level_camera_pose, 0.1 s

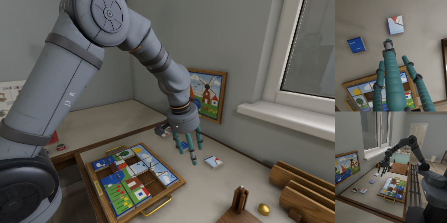R 89 364 494, 24 96 17, 87 -14 -46, 70. Base. Camera 431, 0 37 93, 100 1 0
R522591374524596517587486454070 B500500500

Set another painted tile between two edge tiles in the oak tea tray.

R536592377522597514587488452070
